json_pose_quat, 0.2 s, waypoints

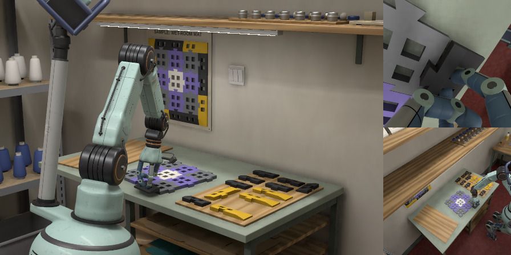R 326 200 33, -20 2 -98, -97 11 20, 22, tips 0 29 103, 14 5 147, -12 5 147. Base. Camera -1078 -1336 749, 71 66 -23, 68 -73 0
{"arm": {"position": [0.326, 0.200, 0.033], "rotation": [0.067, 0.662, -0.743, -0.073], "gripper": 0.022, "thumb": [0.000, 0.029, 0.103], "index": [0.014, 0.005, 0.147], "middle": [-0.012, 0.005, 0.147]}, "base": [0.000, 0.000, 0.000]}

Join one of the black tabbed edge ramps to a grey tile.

{"arm": {"position": [0.326, 0.199, 0.026], "rotation": [0.067, 0.662, -0.743, -0.075], "gripper": 0.007, "thumb": [0.000, 0.028, 0.102], "index": [0.000, 0.004, 0.141], "middle": [0.001, 0.005, 0.142]}}
